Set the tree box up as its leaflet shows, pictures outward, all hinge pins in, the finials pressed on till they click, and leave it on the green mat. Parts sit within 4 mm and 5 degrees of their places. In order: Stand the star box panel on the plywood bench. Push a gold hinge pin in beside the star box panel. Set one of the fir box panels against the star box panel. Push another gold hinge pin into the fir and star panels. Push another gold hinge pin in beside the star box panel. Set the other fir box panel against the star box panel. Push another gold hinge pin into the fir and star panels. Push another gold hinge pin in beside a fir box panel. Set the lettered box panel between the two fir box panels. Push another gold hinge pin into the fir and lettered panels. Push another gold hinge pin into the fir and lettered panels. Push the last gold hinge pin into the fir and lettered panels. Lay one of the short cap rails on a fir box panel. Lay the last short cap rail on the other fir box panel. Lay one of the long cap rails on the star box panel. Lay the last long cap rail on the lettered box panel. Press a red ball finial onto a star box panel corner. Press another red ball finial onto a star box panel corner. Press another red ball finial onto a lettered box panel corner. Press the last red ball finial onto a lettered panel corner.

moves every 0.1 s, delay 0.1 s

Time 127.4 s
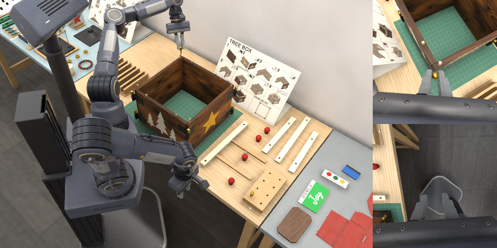C550 R493773396500600500440500420030e436665374 L490766593513587452404500473013e416717580

L500499498
hold
hold
hold
L500502498502500501500
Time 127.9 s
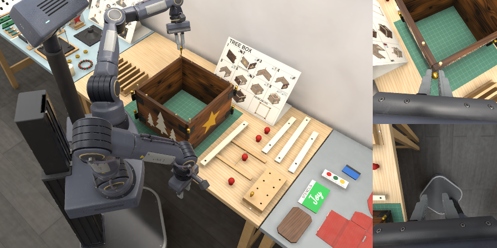C550 R493773396500600500440500420030e436665374 L491765593514587452404500473013e416717580

L501505498504500502500
L500506498504500501500
L500505499
L499505499
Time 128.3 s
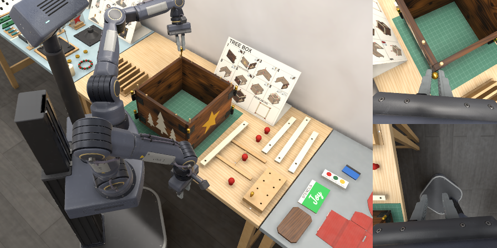C550 R493773396500600500440500420030e436665374 L491768593512589455404500473013e416716580

L499505499
hold
hold
hold
